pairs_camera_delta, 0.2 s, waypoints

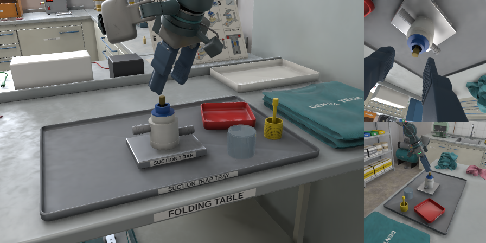R -47 -72 692, -32 70 64, -66 32 -68, 50. Base. Camera 379, -3 -91 -40

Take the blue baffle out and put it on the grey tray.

position x=-4 y=+10 z=+9 | base forward=+0 left=+0 turn_left=+0.0
